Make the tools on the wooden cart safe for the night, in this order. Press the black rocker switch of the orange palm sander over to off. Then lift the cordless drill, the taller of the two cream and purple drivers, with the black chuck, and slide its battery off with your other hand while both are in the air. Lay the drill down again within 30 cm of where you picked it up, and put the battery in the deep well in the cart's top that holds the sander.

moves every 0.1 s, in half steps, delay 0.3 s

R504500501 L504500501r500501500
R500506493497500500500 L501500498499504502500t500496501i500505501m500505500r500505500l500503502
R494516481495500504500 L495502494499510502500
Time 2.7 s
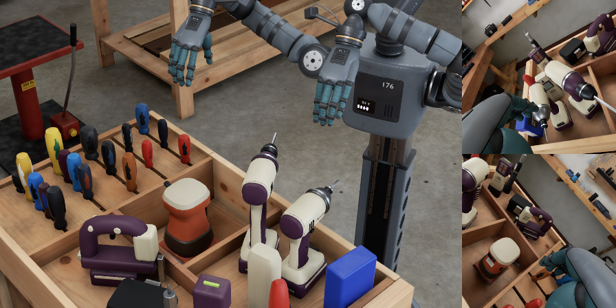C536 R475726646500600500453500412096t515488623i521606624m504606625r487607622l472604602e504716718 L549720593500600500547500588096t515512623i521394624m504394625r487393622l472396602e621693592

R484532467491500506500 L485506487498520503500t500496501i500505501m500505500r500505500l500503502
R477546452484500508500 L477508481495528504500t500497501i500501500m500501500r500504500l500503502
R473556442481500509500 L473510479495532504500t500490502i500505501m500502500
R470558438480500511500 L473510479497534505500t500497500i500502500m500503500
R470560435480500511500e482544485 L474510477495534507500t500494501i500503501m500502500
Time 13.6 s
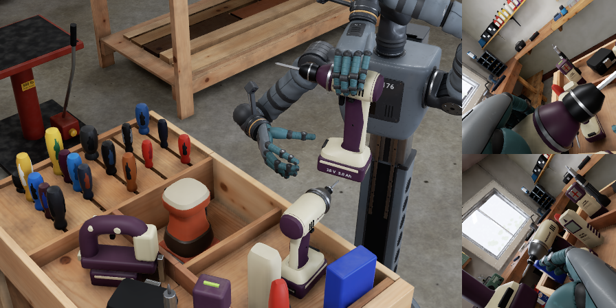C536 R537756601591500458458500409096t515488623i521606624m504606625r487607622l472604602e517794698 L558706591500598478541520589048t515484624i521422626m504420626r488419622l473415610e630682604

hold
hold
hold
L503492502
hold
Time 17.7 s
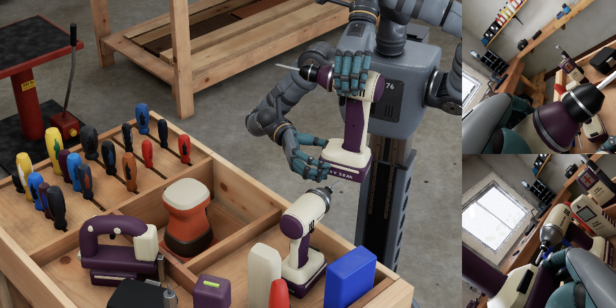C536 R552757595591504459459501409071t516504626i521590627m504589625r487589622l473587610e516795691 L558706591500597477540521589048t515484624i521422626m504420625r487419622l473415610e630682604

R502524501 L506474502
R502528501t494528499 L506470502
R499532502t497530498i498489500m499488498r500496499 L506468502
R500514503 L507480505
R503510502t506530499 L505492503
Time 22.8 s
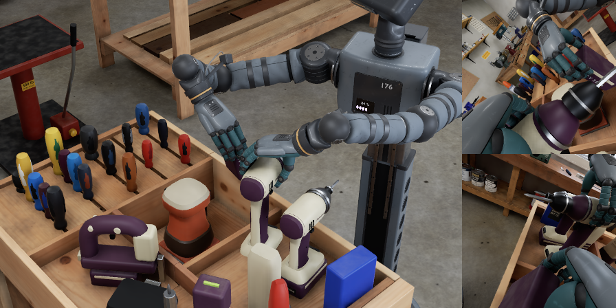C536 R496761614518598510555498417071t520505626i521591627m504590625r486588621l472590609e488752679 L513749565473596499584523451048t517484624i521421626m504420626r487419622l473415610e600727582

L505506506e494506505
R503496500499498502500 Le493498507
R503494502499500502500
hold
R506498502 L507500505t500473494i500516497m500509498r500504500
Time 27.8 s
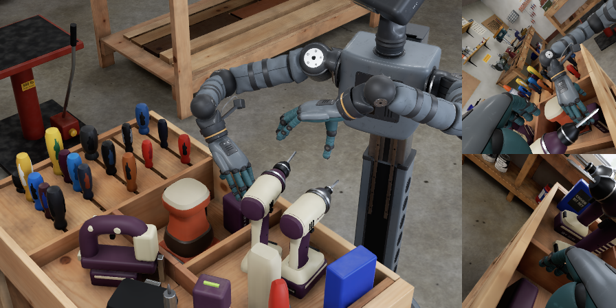C536 R498787610501600500564499423096t515489623i521604625m504605625r487606622l473601604e490760688 L536732576473596499584523451088t515505624i521402626m504402626r487401622l473403606e625721574

R553430547
R559446551
R551464543
R536478528
R520490514
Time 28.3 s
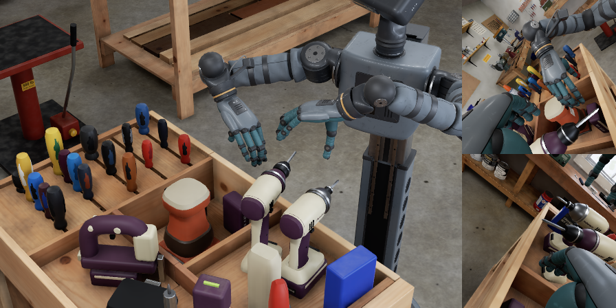C536 R506762617501600500564499423096t515489623i521604625m504605625r487606622l473601604e488752686 L536732576473596499584523451088t515505624i521402626m504402626r487401622l473403606e625721574

hold
hold
hold
hold
hold
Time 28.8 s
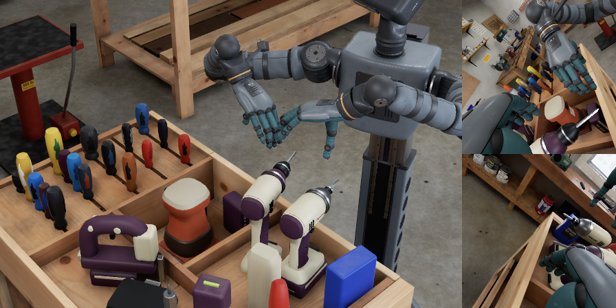C536 R513757623501600500564499423096t515489623i521604625m504605625r487606622l473601604e488749690 L536732576473596499584523451088t515505624i521402626m504402626r487401622l473403606e625721574

hold
hold
hold
hold
hold
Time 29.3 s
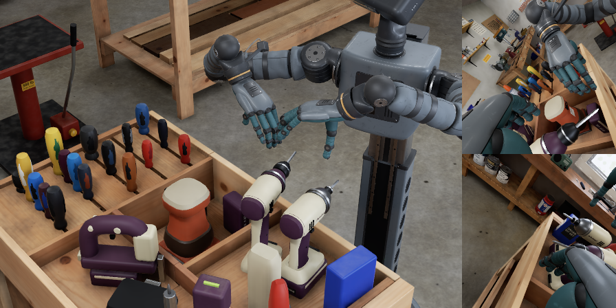C536 R513757623501600500564499423096t515489623i521604625m504605625r487606622l473601604e488749690 L536732576473596499584523451088t515505624i521402626m504402626r487401622l473403606e625721574

hold
hold
hold
hold
hold
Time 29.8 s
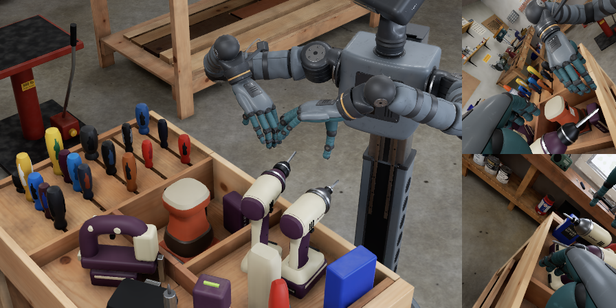C536 R513757623501600500564499423096t515489623i521604625m504605625r487606622l473602604e488749690 L536732576473596499584523451088t515505624i521402626m504402626r487401622l473403606e625721574

done
